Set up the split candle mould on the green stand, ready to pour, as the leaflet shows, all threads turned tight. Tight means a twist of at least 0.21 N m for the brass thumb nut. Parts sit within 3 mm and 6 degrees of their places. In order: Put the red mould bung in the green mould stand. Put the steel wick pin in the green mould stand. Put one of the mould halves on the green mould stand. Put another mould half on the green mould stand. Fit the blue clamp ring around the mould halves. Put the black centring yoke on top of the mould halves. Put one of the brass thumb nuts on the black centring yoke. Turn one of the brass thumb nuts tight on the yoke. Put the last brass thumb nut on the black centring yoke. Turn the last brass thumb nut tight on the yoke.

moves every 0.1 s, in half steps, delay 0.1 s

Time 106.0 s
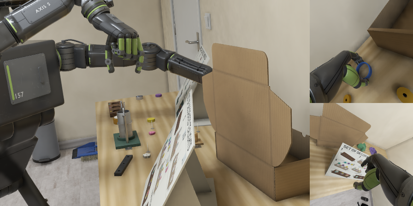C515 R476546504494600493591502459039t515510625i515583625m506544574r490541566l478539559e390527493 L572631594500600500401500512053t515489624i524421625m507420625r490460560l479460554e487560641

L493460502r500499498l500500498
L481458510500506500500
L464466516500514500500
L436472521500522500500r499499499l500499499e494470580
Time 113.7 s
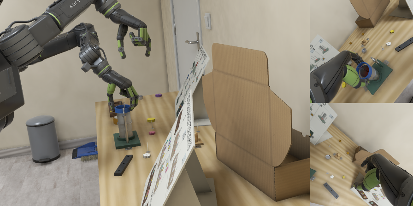C515 R480546565498600491600502508039t515510625i515583625m506544574r490541566l478539559e410527515 L460602615499600501402499521053t515489624i524421626m507420625r490457556l478459551e421539694

L498508499
L498508499
L497510500
L496510499
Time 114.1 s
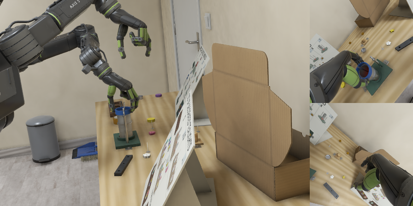C515 R480546565498600491600502508039t515510625i515583625m506544574r490541566l478539559e410527515 L460604615499600500402499521053t515489624i524421626m507420625r490457556l478459551e421540695

L497508500
L498508499
L498510499
L498510499
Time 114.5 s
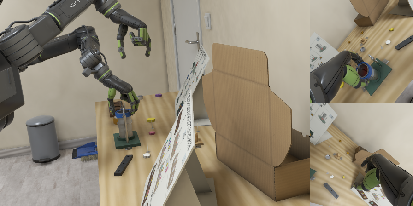C515 R480546565498600491600502508039t515510625i515583625m506544574r490541566l478539559e410527515 L460606615499600500402499521053t515489624i524421626m507420625r490457556l478459551e421542695

L497508500
L497508500
L498510499
L498510499
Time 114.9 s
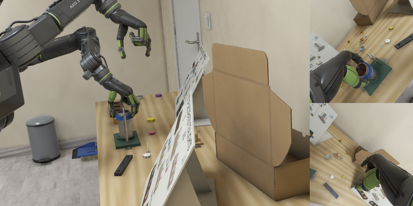C515 R480546565498600491600502508039t515510625i515583625m506544574r490541566l478539559e410527515 L460609615499600501402499521053t515489624i524421626m507420625r490457556l478459551e422543695

L498508499
L498508499
L496508499
L496506499t502487499m499507498
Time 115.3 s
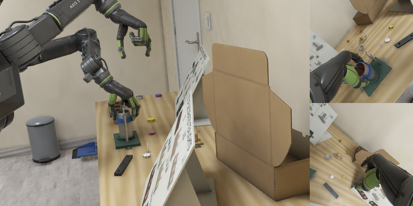C515 R480546565498600491600502508039t515510625i515583625m506544574r490541566l478539559e410527515 L460611615499600500402499521053t515489624i524421626m507420625r490457556l478459551e422545694

L498502499
L498502499
L498502499
L498498499
hold
